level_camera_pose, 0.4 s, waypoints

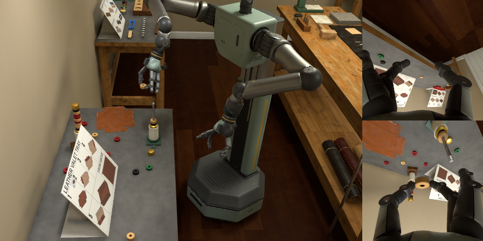R -154 967 1641, -38 86 -34, 67 0 -74, 28, tips 0 -25 145, 23 80 145, 0 21 146, -23 88 141. L 202 1110 1311, -29 92 -27, 68 -1 -74, 53, tips 0 36 145, 23 -102 129, 0 -35 147, -23 -102 129. Base. Camera 1291, 2 59 81, 100 -4 0
R461742660462586466567500426028t500500500i500500500m500500500r500500500 L551778578471592473568499426053t500500500i500500500m500500500r500500500 B500500500

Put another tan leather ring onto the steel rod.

R461742661462586465567500426013t500507499i500499500m500490498r500500499 L550777578471592472568499426054i500501501r500500501 B496392638
